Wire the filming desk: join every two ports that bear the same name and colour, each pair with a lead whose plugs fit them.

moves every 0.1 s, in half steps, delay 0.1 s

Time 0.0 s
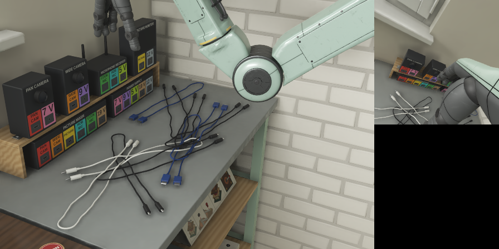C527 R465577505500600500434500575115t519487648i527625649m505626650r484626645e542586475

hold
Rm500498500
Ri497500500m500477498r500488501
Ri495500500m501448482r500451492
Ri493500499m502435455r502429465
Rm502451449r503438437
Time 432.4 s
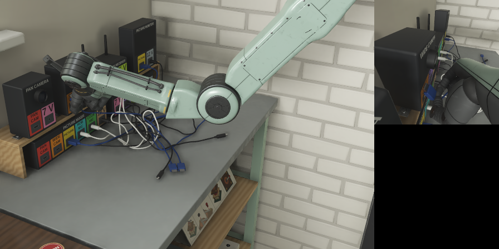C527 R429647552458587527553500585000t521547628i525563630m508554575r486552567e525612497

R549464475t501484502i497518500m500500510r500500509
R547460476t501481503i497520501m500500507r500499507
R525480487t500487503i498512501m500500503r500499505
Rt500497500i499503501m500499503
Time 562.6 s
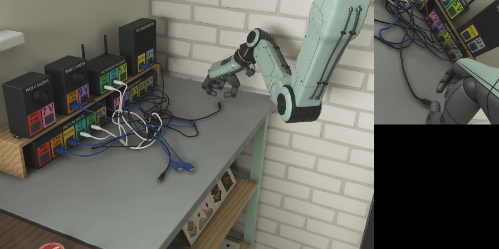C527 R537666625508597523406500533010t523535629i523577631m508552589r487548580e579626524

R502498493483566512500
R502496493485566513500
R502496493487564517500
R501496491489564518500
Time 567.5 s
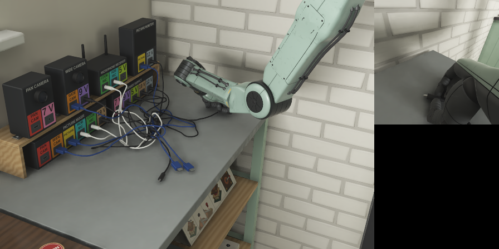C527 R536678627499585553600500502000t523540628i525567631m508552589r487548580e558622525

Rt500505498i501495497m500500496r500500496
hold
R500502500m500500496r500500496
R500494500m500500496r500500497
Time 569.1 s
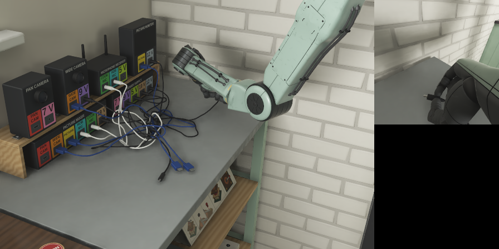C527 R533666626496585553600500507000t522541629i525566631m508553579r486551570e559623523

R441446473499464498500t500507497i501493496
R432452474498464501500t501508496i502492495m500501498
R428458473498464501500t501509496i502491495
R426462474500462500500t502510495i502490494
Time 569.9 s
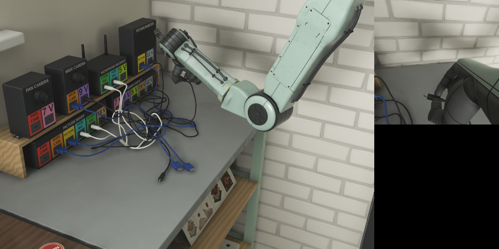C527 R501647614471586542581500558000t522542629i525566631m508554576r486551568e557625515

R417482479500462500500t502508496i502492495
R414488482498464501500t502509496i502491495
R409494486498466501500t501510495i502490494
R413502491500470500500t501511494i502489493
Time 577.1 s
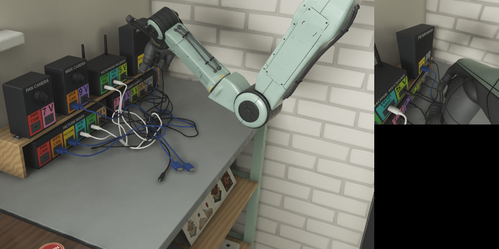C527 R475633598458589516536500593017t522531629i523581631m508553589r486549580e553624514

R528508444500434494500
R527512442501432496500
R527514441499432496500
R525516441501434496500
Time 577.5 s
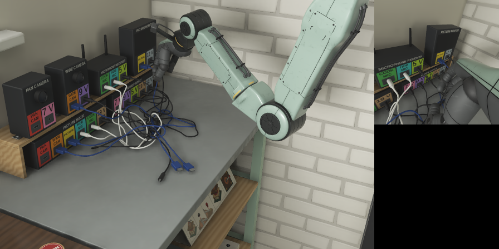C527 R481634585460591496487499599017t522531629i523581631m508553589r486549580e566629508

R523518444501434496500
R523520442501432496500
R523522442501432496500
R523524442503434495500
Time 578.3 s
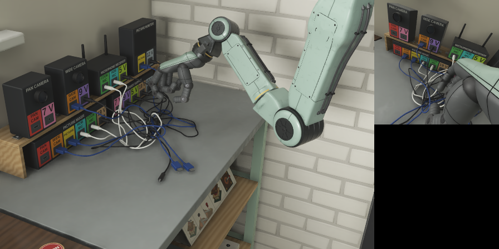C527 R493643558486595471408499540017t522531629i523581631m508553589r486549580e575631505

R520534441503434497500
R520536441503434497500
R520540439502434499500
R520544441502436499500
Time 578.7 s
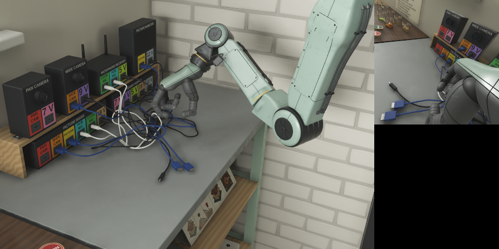C527 R498651544502596472400499491017t522531629i523581631m508553589r486549580e574631505

R518548448502446499500
R515548455502458499500
R511542469500476500500
R507534483
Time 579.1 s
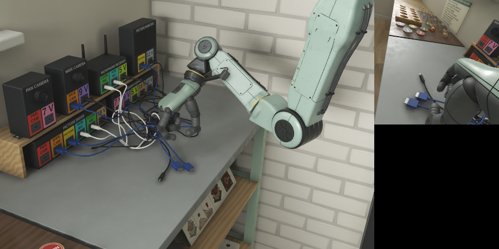C527 R503661533512597478413500451017t522531629i523581631m508553589r486549580e574631503

R504520492499500498500
hold
hold
hold
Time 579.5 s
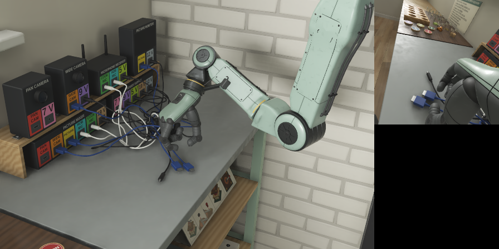C527 R504665531513597478414500449017t522531629i523581631m508553589r486549580e575631501

R506508492500498500500
R513516481500496500500
R520524470500496500500
R522532465500496500500
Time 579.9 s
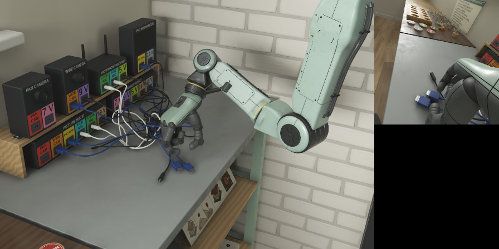C527 R505668528514597478415500447017t522531629i523581631m508553589r486549580e577632499

R521538468
R517536475
R509530489
R503524497
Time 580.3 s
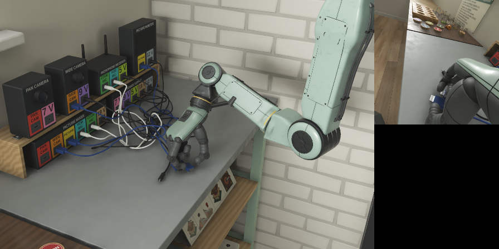C527 R510676522514597478416500446017t522531629i523581631m508553589r486549580e582632493

R499514503
R497508505
R494504506
R494504506
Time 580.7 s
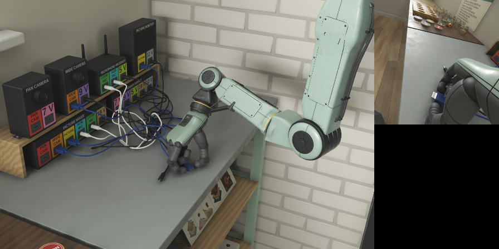C527 R509678522514597478416500446016t522531628i523581630m508553589r486549580e583632493

R494506506
R495506504
hold
Ri499502501
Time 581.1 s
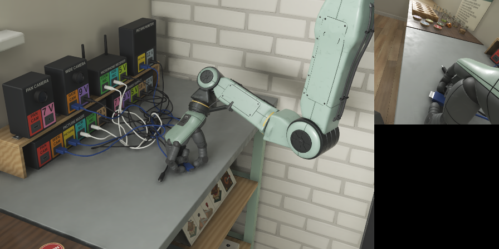C527 R508678523514597478416500446016t523531628i523580630m508553589r486549580e582632494

hold
Rt498500501
hold
Rt499501501i500500501
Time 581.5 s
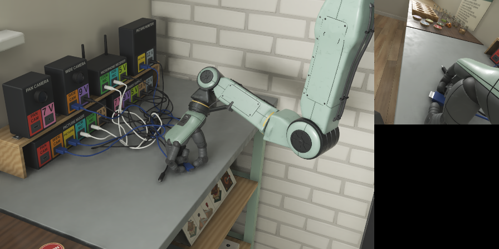C527 R508678523514597479416500446016t523531628i523581630m508553589r486549580e582632494

Rt499505501i500496501
R500508500t499505500
R500508500i500495500
Ri500495500
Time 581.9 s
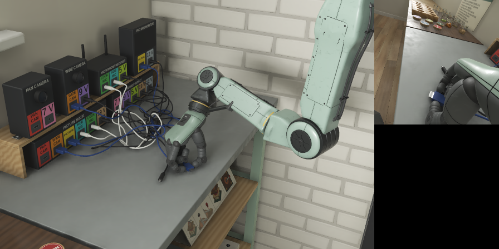C527 R508678523514597479416500446011t523535628i523577630m508553589r486549580e581632494

hold
Rt499502501i500496501
Rt500502499i501496498
Rt501513494i503487493m500500497r500500497
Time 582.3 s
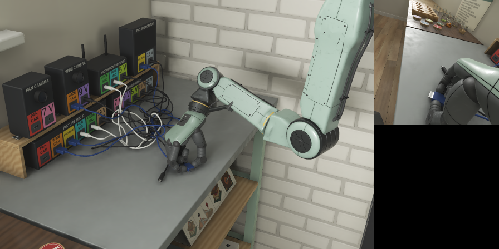C527 R508678523514597479416500446008t523536628i524574631m508553589r486549580e581632494

Rt503523488i505478486m500500496r500500496
Rt503526487i505476485
Rt503527486i505474484m500500496r500500497
Rm500500496r500500497
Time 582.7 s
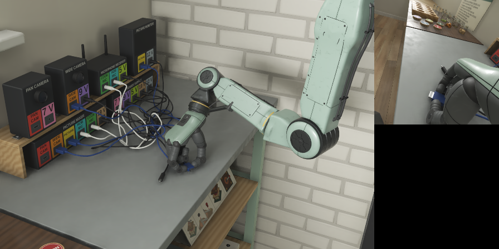C527 R508679523514597479416500446006t523538627i524573630m508553585r486549576e581632494

Rr500500497
Rm500500496r500501497
Rm500500496r500501497
hold
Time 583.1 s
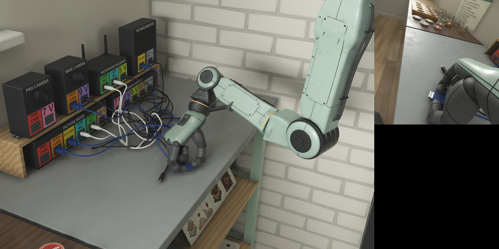C527 R508678523514597478416500446006t523538628i524573630m508553580r486549572e581632494

Rm500500497r500501497
hold
Rm500501498r500501497
hold
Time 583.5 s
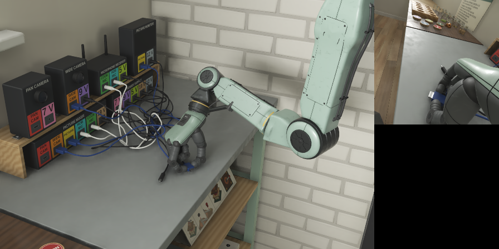C527 R508678523514597478416500446006t523538628i524573630m508553577r486551569e581632494

R499500498
R501492497
R502484499t503525486i506475484r500501499
R499476498500502500500t502522488i504479486m500501498
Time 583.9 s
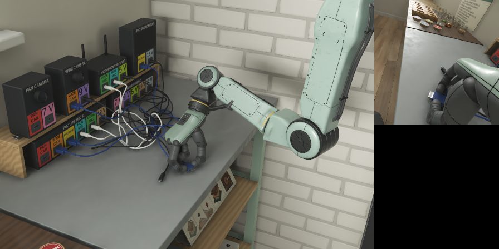C527 R508677523514597478416500446006t523538628i524572631m508554576r486551567e582632494

R491470492500508500500t502518491i504482489m500501497r500501498
R480468485500516500500t501514494i503486492r500501498
R466466475500526500500t501512495i502487493m500500499r500501499
R458466468500532500500m500500501r500500501
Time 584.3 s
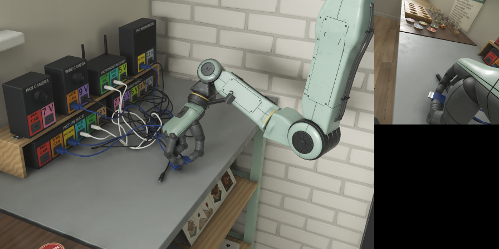C527 R505671521512597478411500454007t523538628i524572631m508555573r486552565e582632493

R452472463500536500500t501513494i502486492
R449480460499538503500t502516492i503483490m500499502
R447488461499536503500t502519491i503481488
R445492461501536502500t503522489i503479486
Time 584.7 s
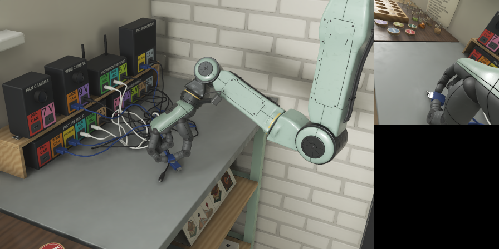C527 R494665512506597475402501479006t523538628i528572631m508554575r486552567e586633489

R442494460501536502500t503524487i499477484
R440496459499536503500t504527485i502475482
R441502461501534502500
R439504461501532502500
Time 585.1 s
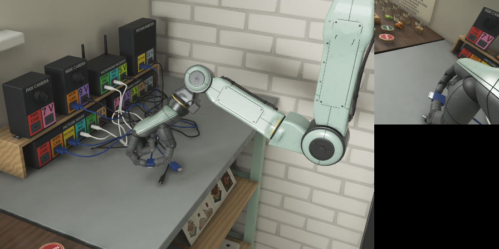C527 R481664504499597474400501506006t522538628i524572631m508554575r486552567e588633488

R436506460501530502500
R436510460501528502500
R439514463501522502500
R441514467501516502500
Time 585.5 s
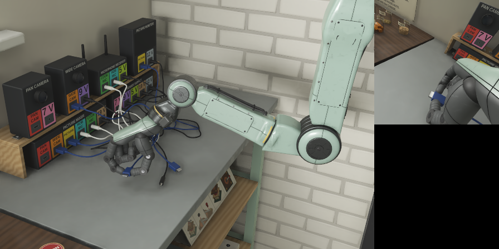C527 R467666495493597475404500527006t523538629i524572631m508554575r486552567e584633489

R451514474501510502500
R465512482
R480506492t503525485i506476483
Rt503523488i505478486
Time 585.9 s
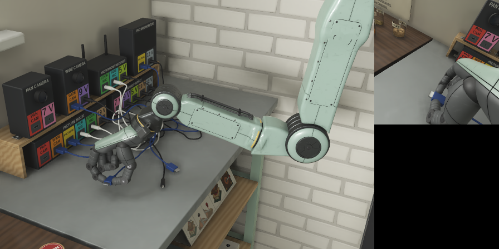C527 R457669490491597476406500533006t524538629i524572631m508554575r486552567e577632490

Rt502519490i504482489m500501498r500500499
Rt501515493i503486492r500501499
Rt500512494i502488493m500501499r500500499
Rr500500501
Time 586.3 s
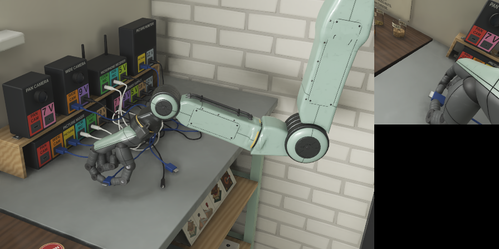C527 R457669490491597476406500533006t524538629i524572631m508555574r486553566e576632490

hold
Rm500499501
hold
R499500498
hold
R487502492500506500500
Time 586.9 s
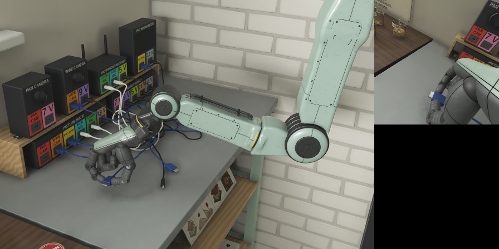C527 R457669490491597476406499533006t523538628i524572631m508554575r486552567e576632490

R472504484500512500500
R456506475500518500500m500500501r500499500
R442508466500520500500
R439508463500520500500t501515493i503486492
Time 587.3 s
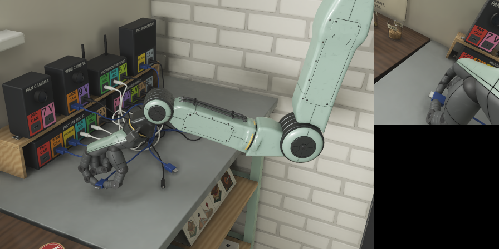C527 R451669487489597477409500541006t523538628i524572631m508554575r486552567e571631489

R442508466500520500500t502518492i504483490
R453506472500516500500t502521490i504480488
R463504479501512502500t503523488i503478485
R479502488501508502500t504526485i498476483
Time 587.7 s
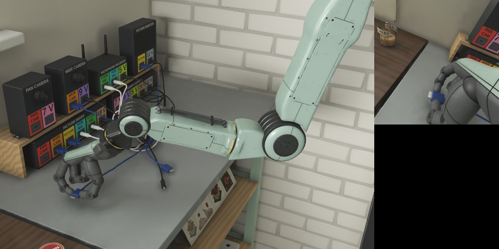C527 R439671480487597478415500553005t522538628i532572631m508554576r486552567e559629487

hold
Rt503522488i505479486m500501499r500501499
Rt502518490i504482489m500501497r500501498
Rt501514493i503486492
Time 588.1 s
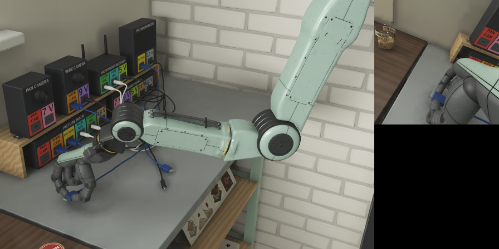C527 R436672478485597479417500556006t524538628i524572631m508554576r486552567e557628486

Rt501512494i502488493m500500499
Rm500500501r500500501
hold
hold
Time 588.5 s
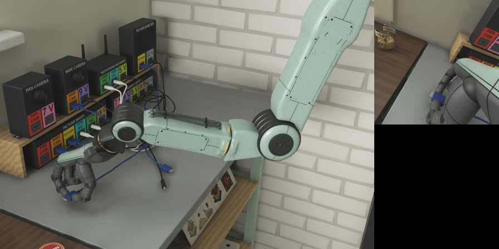C527 R436672478485597479417499556007t524538628i524572630m508555574r486552566e557628486

hold
R489502491500502500500t501512495m500499501r500499501
R475504481500506500500
R462506475500508500500t501513494i503487493
R459508472500506500500t501512495i502488494
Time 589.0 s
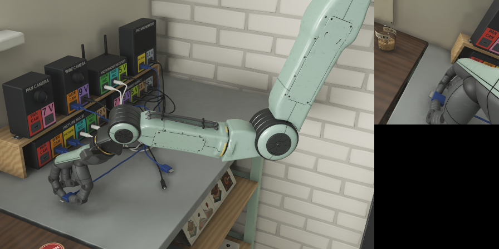C527 R433672476484597479419499558006t524538628i524572630m508554575r486552567e554627485

R464506474500506500500t501514494i502487493
R475504483500506500500t501513494i502487493
R489502497500510500500t501512495i502488494
R499500515500516500500
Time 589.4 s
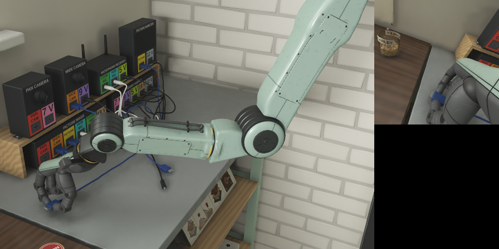C527 R426674471484597480422500562006t523538628i524572630m508554575r486551567e546624482

R504500530500522500500
R506502542500526500500
R508506550500526500500
R509508552502526499500
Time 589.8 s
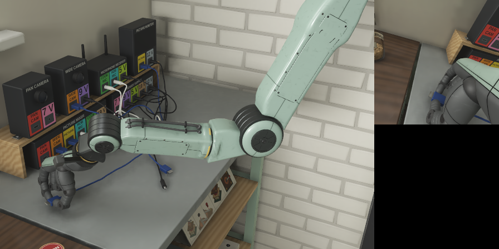C527 R426674477481596482432500573006t523538628i524572630m508554575r486551567e546624482

R507510546502524499500
R505512540500520500500t502514494i503487493
R503514528t501512495i502488494
R501512515
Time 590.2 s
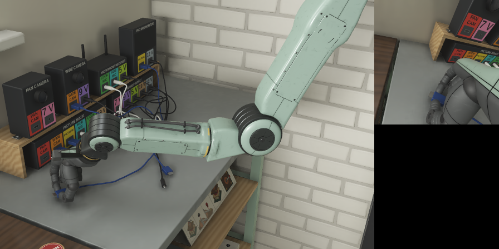C527 R427676488478597486446500584006t523538628i524572630m508554575r486551567e545624484

R500508506502500499500
hold
hold
hold
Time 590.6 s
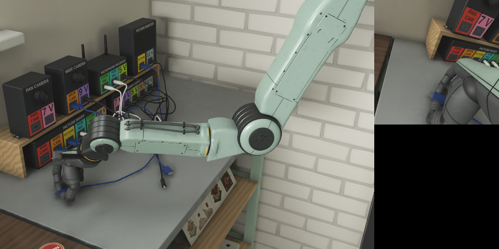C527 R427678490478597487447500585006t523538628i524572630m508554575r486551567e545624484

hold
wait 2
Rt500506498i501494498
Rt500499500i500499500
Ri500501500
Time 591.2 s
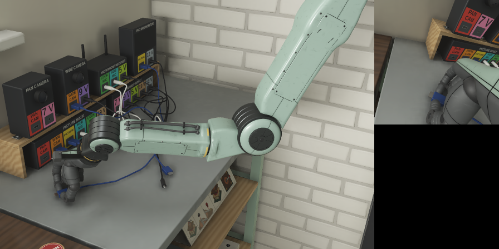C527 R427678490478597487447500585006t523537628i524572631m508554575r486551567e545624484

hold
Rt500499499i500501499
Rt500498500i500501500
Rt500494500i499506499m500500502r500499501
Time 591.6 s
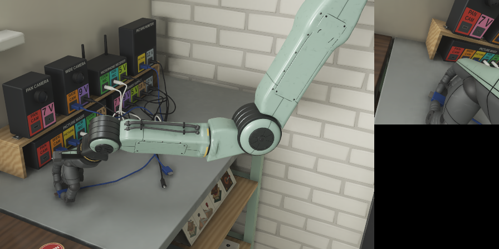C527 R427678490478597487447500585009t523536628i524574631m508554575r486551567e545624484

Rt500493500i499509499m500499507r500498506
Rt499496500i499506500m500498509
Rt499500500m500498509r500499506
R500494500m500500507r500499507
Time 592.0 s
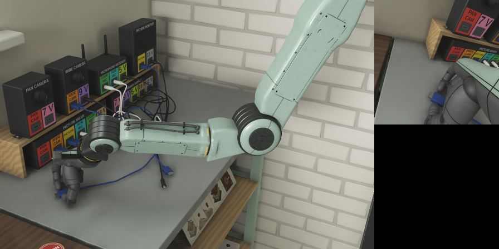C527 R427678490478597487447500585019t523529628i523582630m508552583r486549572e545624484

R500486500m500501505r500499506
R502478499
R500474500r500500502
R510464505496502506500m500500501
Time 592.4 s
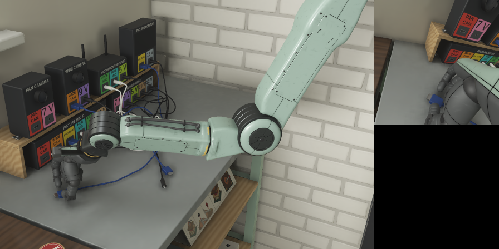C527 R428674490478597487447499585017t522531628i523582631m508553589r487548579e545624484

R526452515491504516500
R539456523485506524500
R547466527482506529500
R541484522484504527500
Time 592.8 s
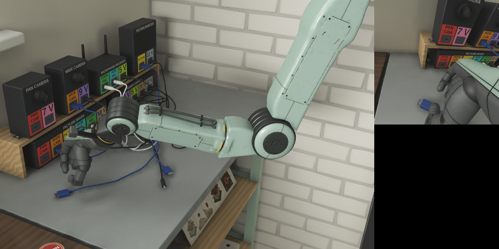C527 R433665493465591480450500587017t522531628i523582631m508553589r487548580e554627486

R528502514489504518500
R513508506495502510500
hold
hold
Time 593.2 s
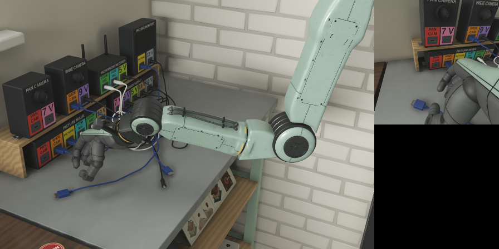C527 R438664495454585475452500588017t522531628i523582631m508553589r487548580e567631488

hold
hold
Re500508500
Re498518501
Re497524499
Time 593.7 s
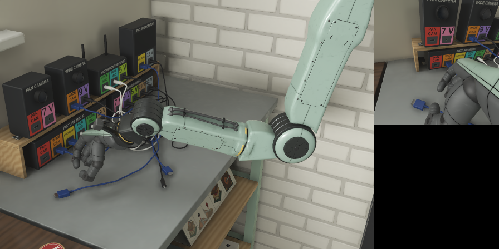C527 R438665495454585475452500588017t522531628i523582631m508553589r487548580e567631488

Re496524499
Re496520499
R500500500
R500500500
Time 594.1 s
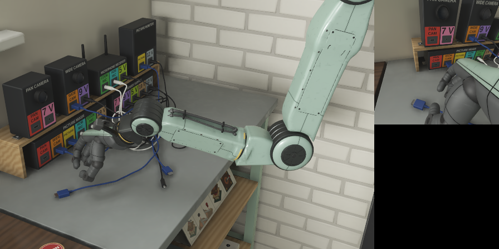C527 R438665495454585475452500588017t522531628i523582631m508553589r487548580e566636488

hold
hold
hold
R494506496500502500500
R487514492
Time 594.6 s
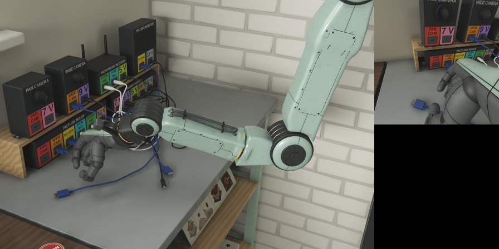C527 R438665495454585475452500588017t522531628i523582631m508553589r487548580e566636488

R479520488
R474526485
R472534486498502501500
R474538485
